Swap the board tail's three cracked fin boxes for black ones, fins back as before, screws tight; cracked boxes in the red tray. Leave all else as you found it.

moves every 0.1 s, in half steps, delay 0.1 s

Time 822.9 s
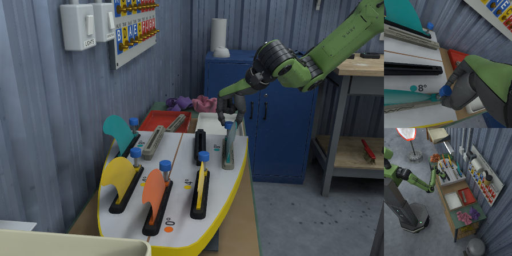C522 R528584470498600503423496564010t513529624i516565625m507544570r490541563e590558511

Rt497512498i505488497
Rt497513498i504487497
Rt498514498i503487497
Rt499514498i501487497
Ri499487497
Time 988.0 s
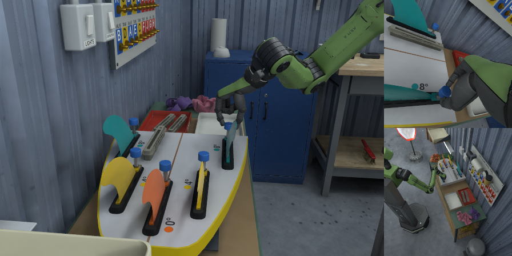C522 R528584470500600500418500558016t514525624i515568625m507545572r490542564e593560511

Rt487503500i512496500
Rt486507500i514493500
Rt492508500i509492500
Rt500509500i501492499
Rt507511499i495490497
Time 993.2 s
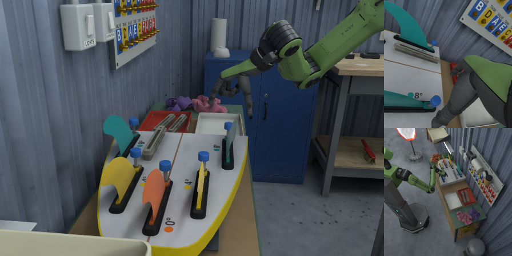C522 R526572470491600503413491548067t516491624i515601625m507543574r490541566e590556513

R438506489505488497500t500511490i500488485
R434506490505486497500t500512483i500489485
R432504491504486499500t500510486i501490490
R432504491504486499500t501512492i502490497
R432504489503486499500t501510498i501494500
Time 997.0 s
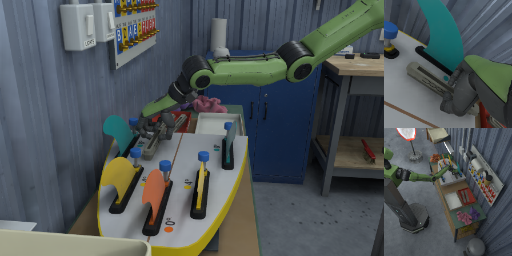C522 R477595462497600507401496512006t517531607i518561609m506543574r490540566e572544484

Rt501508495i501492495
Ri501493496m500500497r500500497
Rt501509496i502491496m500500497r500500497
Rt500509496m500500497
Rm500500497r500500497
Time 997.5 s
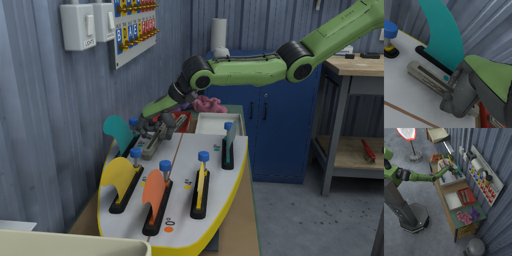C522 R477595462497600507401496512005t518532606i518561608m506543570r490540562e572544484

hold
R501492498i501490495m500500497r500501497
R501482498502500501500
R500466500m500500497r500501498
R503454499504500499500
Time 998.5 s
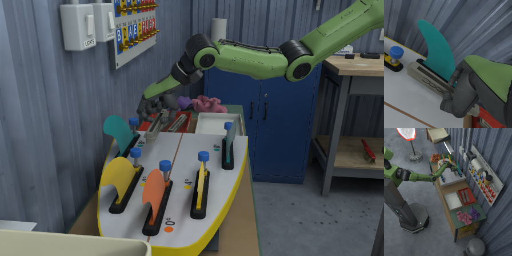C522 R480580456497600508400496509006t518532606i518561608m506544563r490542556e572544484

R562484421502474501500
R558488434500478500500
R547490450498486499500
R528494471498492499500
hold
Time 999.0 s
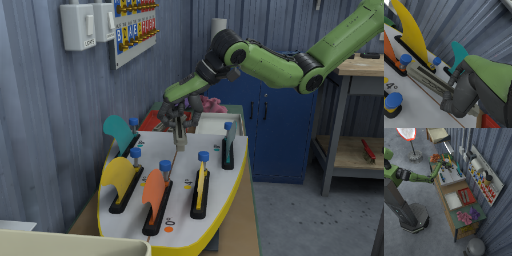C522 R495576438495600507401495490006t518532606i518561608m506544563r490542556e579551480

hold
R499500497
hold
B500500497
B500500490
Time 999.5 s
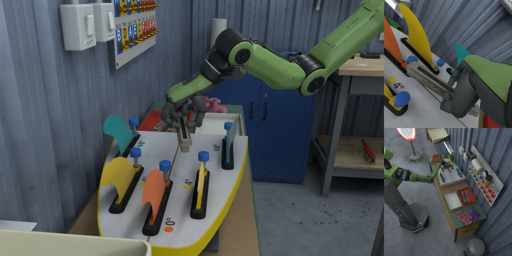C522 R496576436495600507401495489006t518532606i518561608m506544563r490542556e579552479

B500500482
B500500474
R501500502 B500500466
R501500502 B500500459
R500500502 B500500453
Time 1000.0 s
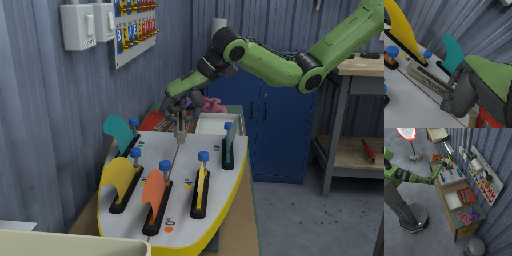C522 R494576450495600507400495496006t518532606i518561608m506544563r490542556e580552487

B500500447
B500500441
R502498502 B500500435
R502498502500502500500 B500500431
B500500427
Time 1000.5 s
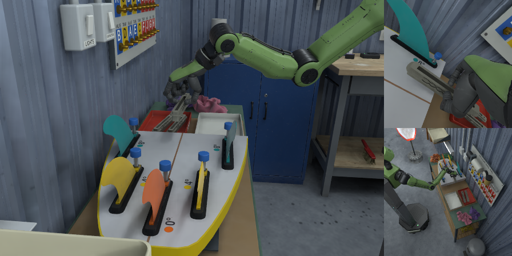C522 R495576490497600508402495517006t518532606i518561608m506544563r490542556e586552508

B500500424
R500500500 B500500421
B500500418
B500500416
B500500415
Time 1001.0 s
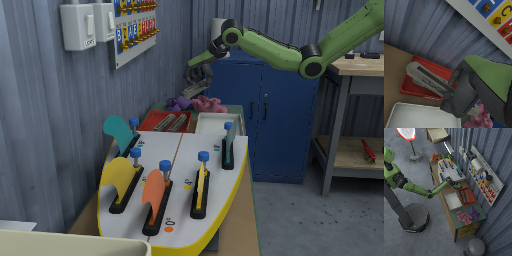C522 R509576543499600508411496545006t518532606i518561608m506544563r490542556e602552533

B500500416
B500500416
B500500417
B500500420
B500500423
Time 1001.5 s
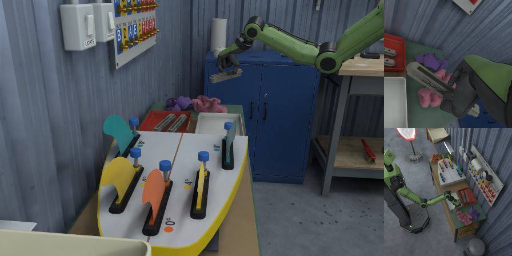C522 R545576597502600508432496573006t518532606i518561608m506544563r490542556e631552558

B500500426
B500500431
B500500436
B500500441
B500500446
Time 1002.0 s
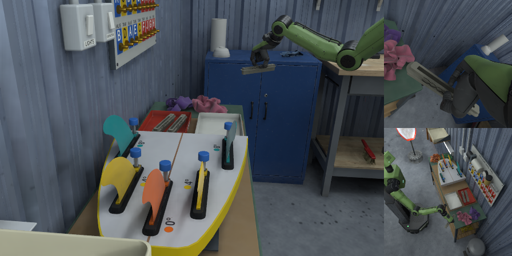C522 R579576626504600507451496587006t518532606i518561608m506544563r490542556e652552567

B500500453
R500498497 B500500460
B500500468
R498500499 B500500474
R498500499 B500500482
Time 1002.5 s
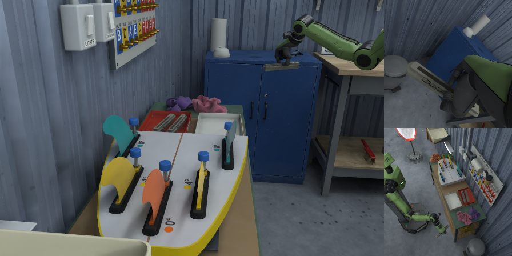C522 R608576641505600507466496594006t518532606i518561608m506544563r490542556e669552571

R497500498500498500500 B500500490
B501500499
B505500510
B511500523
B518501538
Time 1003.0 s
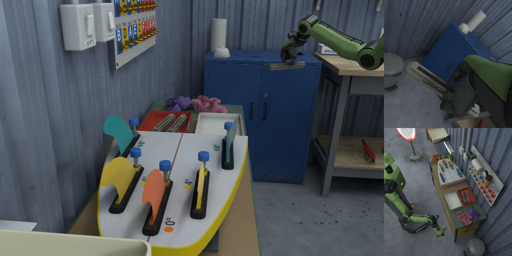C522 R611576643505600507468495595006t518532606i518561608m506544563r490542556e671552571

R495502501 B524501550
R493500500 B529502559
B532502566
B535502571
R498500499 B536503573
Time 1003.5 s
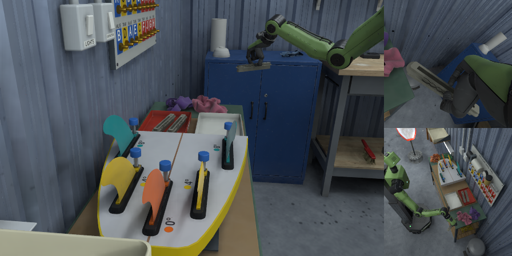C522 R561576630504600507448496585006t518532606i518561608m506544563r490542556e630552573

B537503575
B536503573
B534502568
B530502561
B525502552
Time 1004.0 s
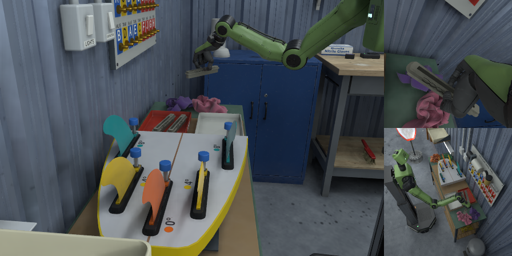C522 R509577604502600508428496570006t518532606i518561608m506544563r490542556e594552567

B520501541
R504498500 B514501528
R505498502 B508501515
R506498504
hold
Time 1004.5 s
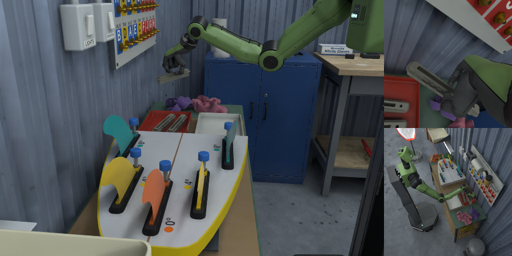C522 R483577584501600508420496559006t518532606i518561608m506544563r490542556e574552559

R502498499
hold
hold
hold
hold
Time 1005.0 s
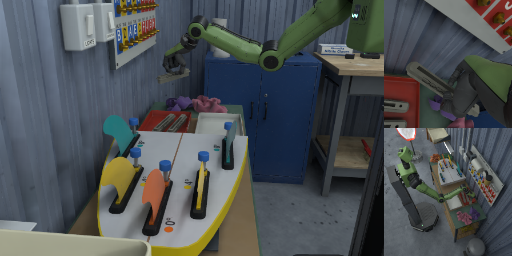C522 R484576584501600509420496560006t518532606i518561608m506544563r490542556e574552559

hold
R488512479498494501500 B500500500
R472528456498486501500
R463542436497476499500
R457550423498470501500
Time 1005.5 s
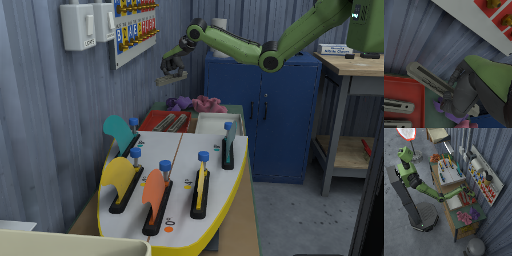C522 R481579579500600507417496555006t518532606i518561608m506544563r490542556e573553556

R458554416498468501500
R460558417500470500500
R459562427500472500500
R457566438498478501500
R471562463499488503500
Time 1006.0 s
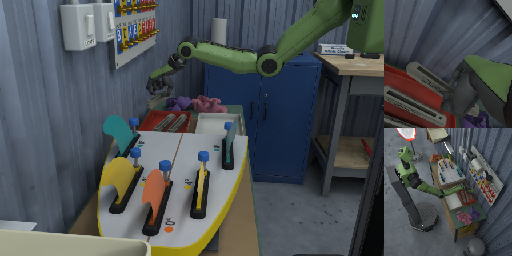C522 R470594559499600507405497531006t518532606i518561608m506544563r490542556e567554543

R489556485499496503500
R499550498498500501500
R500540500
R500524500
hold
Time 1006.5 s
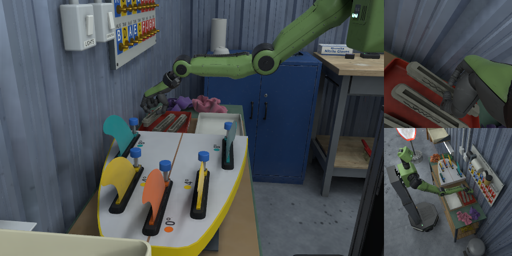C522 R466609554498600505403497525006t518532606i518561608m506544563r490542556e563551539

hold
hold
hold
R500502500500500500500
R500504500499500498500
R498504501
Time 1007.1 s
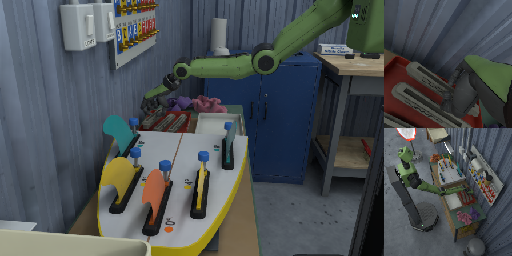C522 R466610554498600505403497525006t518532606i518561608m506544563r490542556e563551539

R497504499499500498500
R500506500
R500506500499502498500
R500506500
R498504501499500498500
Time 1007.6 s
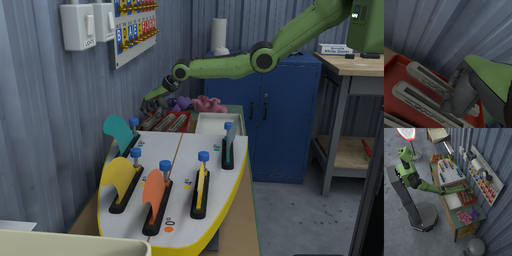C522 R466612554500600504403499526006t518532606i518561608m506544563r490542556e562549539

R500506500
R500508500
R502510499
R500508500
R500508500
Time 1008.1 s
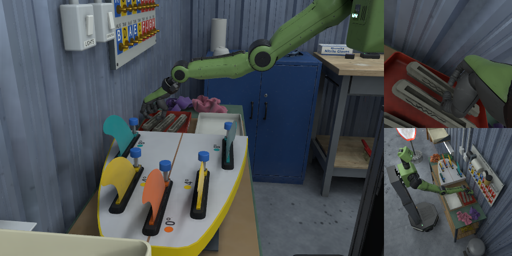C522 R466614554501600504403500526006t518532606i518561608m506544563r490542556e560548538

R499508498
R499508498
R500508500
R502510499
R502514499499502498500
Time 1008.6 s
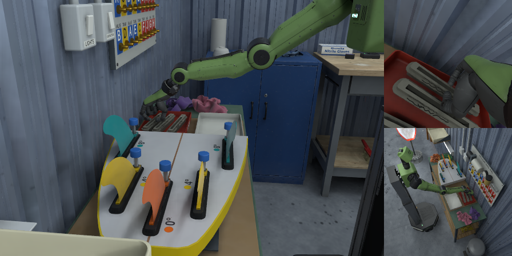C522 R466616554500600503403499526006t518532606i518561608m506544563r490542556e559547538

R500500500500500500500
hold
R501502502500500500500
hold
hold
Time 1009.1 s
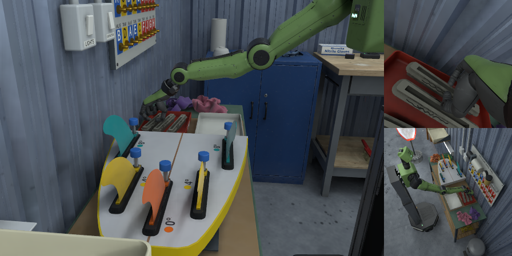C522 R466616554500600503403499526006t518532606i518561608m506544563r490542556e559547538

R500500500
Rt500506497i502492496r500501500
Rt500502499i501498499r500501500
R502500499t500499500i500501500r500499500
Rt500497500i499502500r500499500
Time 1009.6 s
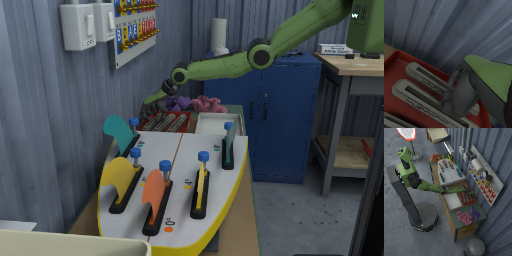C522 R466616554500600503403500526006t518532606i519561608m506544563r490543556e559547538

Rt500496501i499503500
Ri499503500
Rt500498500i500502500
R500502500t500498500
Rt500498500
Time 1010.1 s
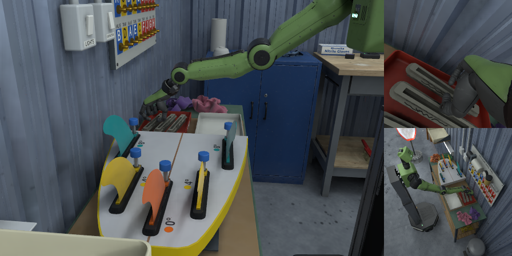C522 R466615554500600503403500526012t517528607i518565608m506544563r490542556e560547538

Rt500499500
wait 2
R503478501500502496500t500494499i499507499m500499503r500499502
R504456500499502494500t497488500i498513499m500500506r500499505
R504442500500502496500t499492500i499510499m500500506r500498506
R510440498500502500500i500504500m500500506r500499506
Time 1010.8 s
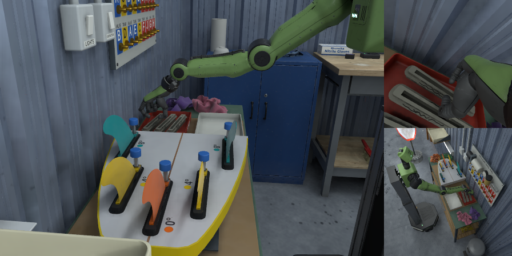C522 R467610554503600503404503527025t516519606i516574607m506544568r490541559e561549539

R515438499501504502500t501500500m500500505r500500505
R520440499501504502500t500501500i500499500
R523440498m500500502r500500502
R527442496500504500500
R529444495500504500500
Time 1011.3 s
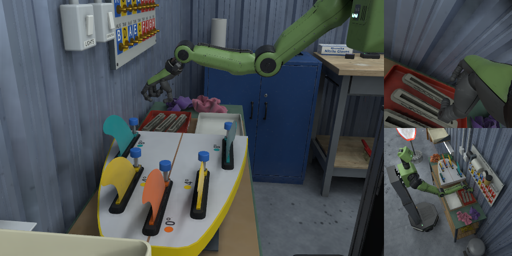C522 R471595554502600504404501530026t516518606i516576607m506544574r490540566e566554540

R527454496
R516472497500502500500
hold
hold
hold
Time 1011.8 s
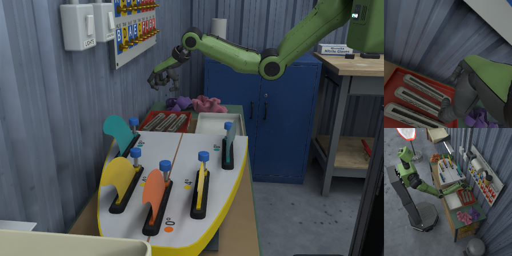C522 R476585553502600504405501532026t516519606i516575607m506544574r490540566e570556542

hold
R500500500
hold
hold
hold
